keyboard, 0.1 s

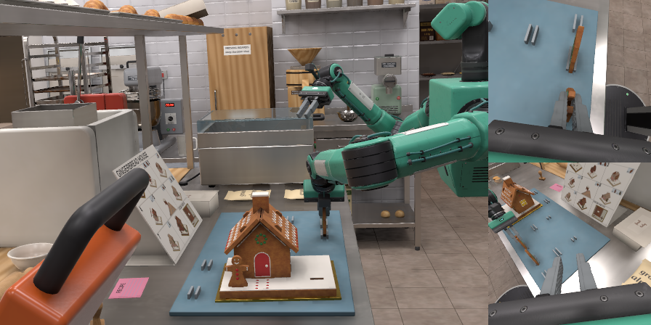R 190 254 2141, -53 58 -62, -76 0 65, 22. L 207 493 1765, 7 79 61, 99 0 -11, 8. Base. Camera 582, -1 19 98, 100 5 0

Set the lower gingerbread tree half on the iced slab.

L> r6 x8
